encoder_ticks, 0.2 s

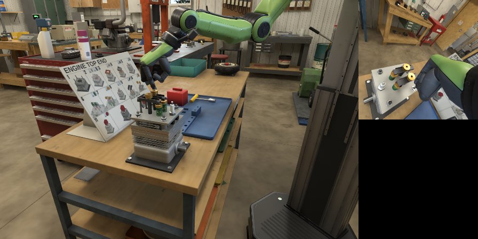R joints 34 9 67 -65 13, 669 -262 1036, 0 1 -100, 96 -28 0, 0, tips 21 44 80, 17 48 124, 6 43 75, -10 40 66. Torso joints 923. Base. Camera 969 365 1240, -48 -77 -42, -85 53 -1
2434,2155,2812,1305,2200,0,21,44,80,17,48,124,6,43,75,-10,40,66,923,0,0,2048

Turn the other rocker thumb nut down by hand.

2441,2145,2800,1313,2187,0,21,44,81,17,47,125,6,43,75,-10,40,66,923,0,0,2047
